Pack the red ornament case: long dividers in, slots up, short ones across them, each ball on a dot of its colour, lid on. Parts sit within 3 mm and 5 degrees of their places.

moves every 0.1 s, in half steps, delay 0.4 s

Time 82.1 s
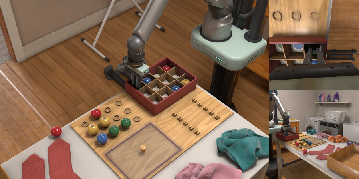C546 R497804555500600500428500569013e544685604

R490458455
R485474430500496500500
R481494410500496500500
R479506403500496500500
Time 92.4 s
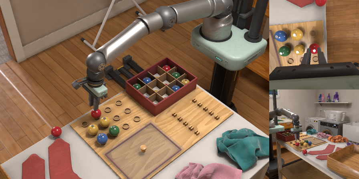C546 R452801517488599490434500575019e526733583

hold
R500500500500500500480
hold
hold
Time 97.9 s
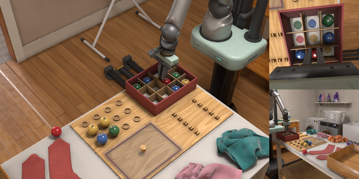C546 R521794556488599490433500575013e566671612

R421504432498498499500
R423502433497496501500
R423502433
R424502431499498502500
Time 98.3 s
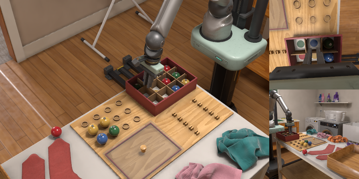C546 R504795541488599490432500573013e555680603

R423504433499496502500
R423504433
R423502433497498501500
R427502434497498501500
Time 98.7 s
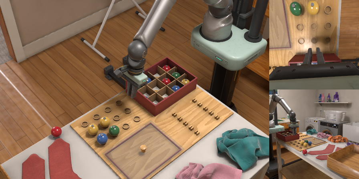C546 R487795526488599489431500572013e544693594

R433502440499498502500
R449502456499498502500
R467502472
R485498487
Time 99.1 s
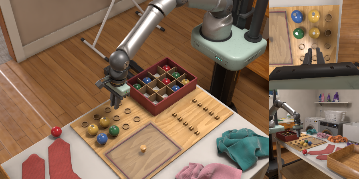C546 R471796512488599488429500570013e535713584

hold
hold
hold
R498514499500500500507
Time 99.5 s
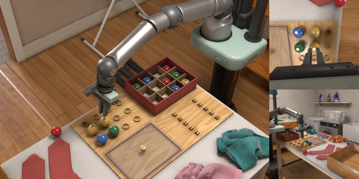C546 R463797505488599488428500570013e531730578

R498528499
R500536500
R500532500
R500518500
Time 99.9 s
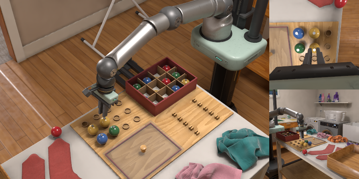C546 R463797505488599488428500570013e531730578

hold
hold
hold
R500500500500500500480
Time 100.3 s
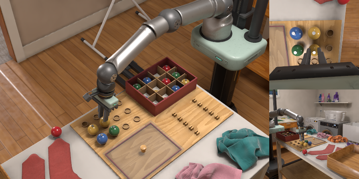C546 R463804505488599488428500570020e530732578

hold
hold
hold
R500498500
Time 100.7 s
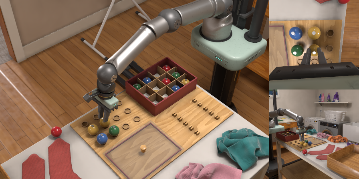C546 R463804505488599488428500570008e530732578

R502486501
R503470503
R508446509
R513430517
R530428537
R545444557
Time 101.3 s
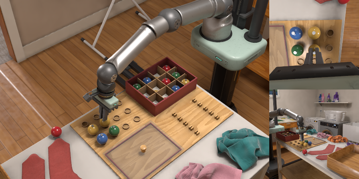C546 R463802505488599488428500570008e531730579

R555466570e530386564
R561488577
R565500578
R565500578
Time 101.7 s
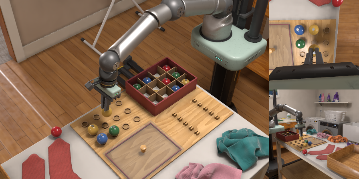C546 R468788511488598488428500570008e536709586

R563502579
R563502579
R565500578
R565500578
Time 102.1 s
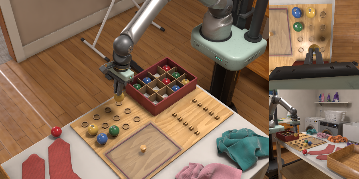C546 R481785528487598487428500570008e544689600

R563500577
R561500579
R561500577
R562500575
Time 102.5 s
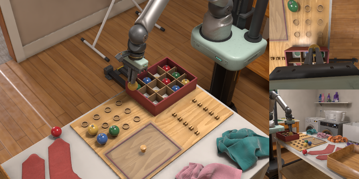C546 R496785545487598487428500570008e554676611

R559504572
R552510565
R534516543
R517520520
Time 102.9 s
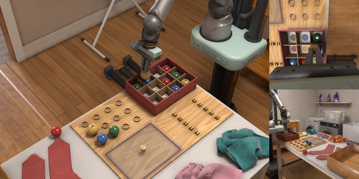C546 R509785563487598487428500570008e566668621

R504516508
hold
hold
hold
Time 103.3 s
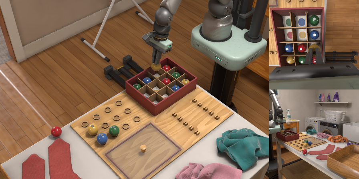C546 R519788574488598488428500570008e571665626

R500512500
R500528500
R500548500
R500560500
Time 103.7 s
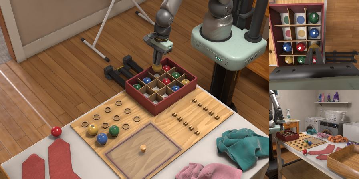C546 R519789575488599488428500570008e571665626

R501552498
R500534500
R502516501
hold
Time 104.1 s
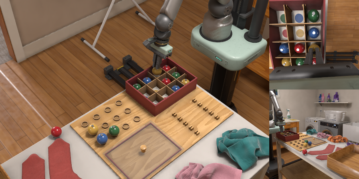C546 R519799575488599488428500570008e564668621

R500500500
hold
R500500500500500500510
R500500500500500500505
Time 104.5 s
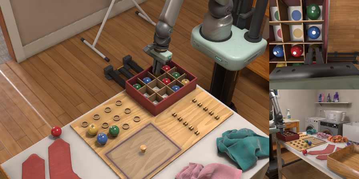C546 R519803575488599488428500570008e561670618

hold
hold
R500498500
R500484500
R497470495
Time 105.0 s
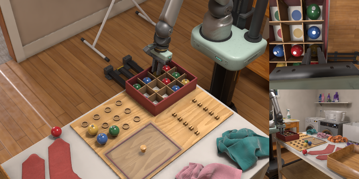C546 R519803575488599488428500570013e561670618

R485460474
R471458448499498502500
R459476426
R451496412498498499500
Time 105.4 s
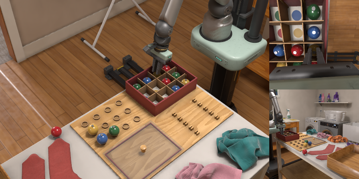C546 R519801575488599488428500570013e563669620

R446504407498496499500
R446502407
R448502407499498502500
R448504407499498502500
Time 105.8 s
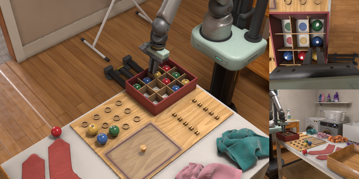C546 R512794562488598487428500569013e560672615

R448502407497496501500
R446502407
R446504407497498501500
R449504406
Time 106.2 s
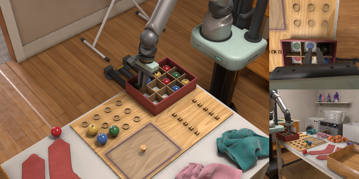C546 R500795541488598487426500567013e551682603

R449502406499498504500
R448502407499496504500
R451502412497496501500
R453502419
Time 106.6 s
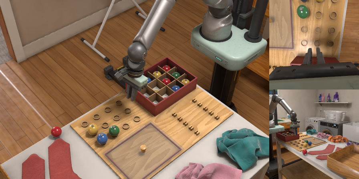C546 R489796521488598486425500566013e543696591

R463502438
R478502459
R488498479497498501500
hold
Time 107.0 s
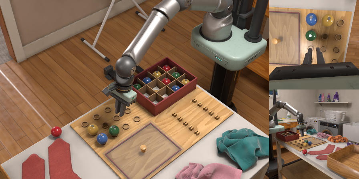C546 R477796501488598485423500564013e537719578

R498498499499500502500
hold
R500502500500500500507
R500512500
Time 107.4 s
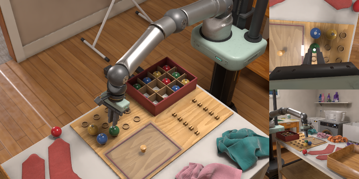C546 R473796493488598484423500564013e536730574

R500526500
R500534500
R498534499
R500522500
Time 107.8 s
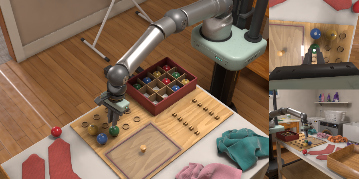C546 R473797493487598484423500564020e536730574

hold
hold
hold
R500500500500500500480
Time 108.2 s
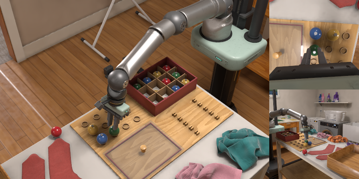C546 R473804493487598484423500564020e536733573

hold
hold
hold
R500498500
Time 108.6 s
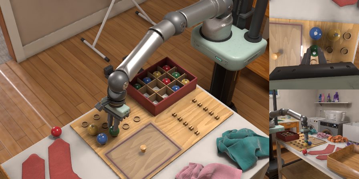C546 R473804493487598484423500564020e536732573

R499488502
R503472503
R508448507
R517430514
R534428530
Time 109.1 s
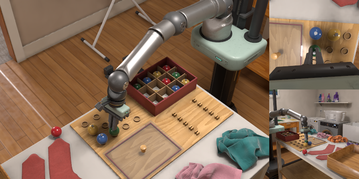C546 R473803493487598484423500564008e536732573

R554442547
R567466558e534384557
R576488565
R578498565
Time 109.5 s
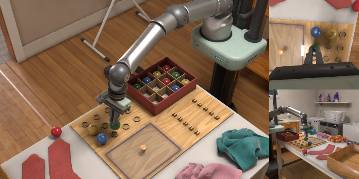C546 R476791496487598484423500564008e539716578

R580500566
R579502568
R577502567
R573504561
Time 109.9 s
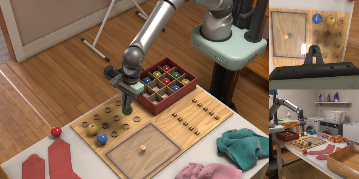C546 R491785509486598484423500564008e547693590

R564508555
R545516538
R521522519
R506518506
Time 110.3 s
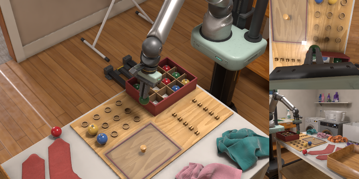C546 R508785523487598484423500564008e558680600

hold
R502500501
hold
R500500500
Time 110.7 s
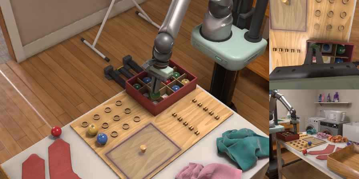C546 R516789530487598484423500564008e561677602

R500510500
R500526500
R500546500
R500560500
R499552497
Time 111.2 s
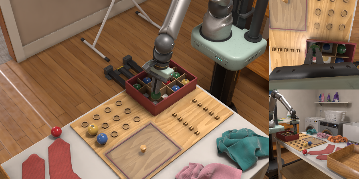C546 R517789530487598484423500564008e561677602

R498536499
R500518500
hold
R502500501
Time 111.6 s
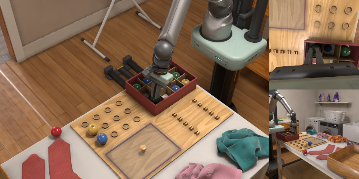C546 R517800530487598484423500564008e557682597

hold
R500500500500500500510
R500500500500500500505
hold
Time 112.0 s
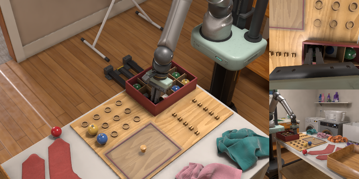C546 R517803530487598484423500564008e557683596

hold
hold
R500488500
R498474499
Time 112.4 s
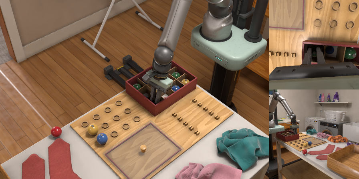C546 R517803530487598484423500564013e557683596

R482460492499500502500
R461456479497502503500
R438472465494504504500
R419492457494504504500
R412502453494502506500
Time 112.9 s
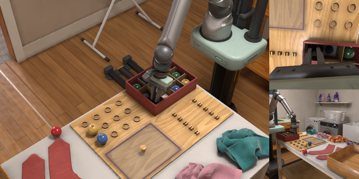C546 R516799530487598484423500563013e558681598

R412502453491502508500
R410502452491504508500
R409504451492504506500
R411504450492504506500
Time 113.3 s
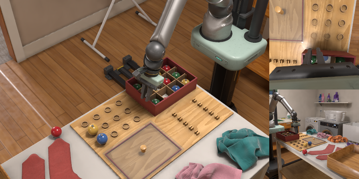C546 R501794522483597481424500565013e551687594

R412502453491504508500
R412502453493502508500
R410502452493502508500
R417504452491504508500
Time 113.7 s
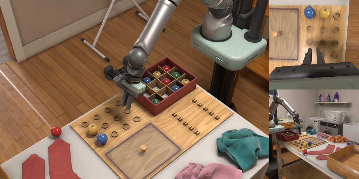C546 R482795511478595476426500567013e542699589

R424502456492504506500
R443500469494502504500
R464502480496502505500
R483500488
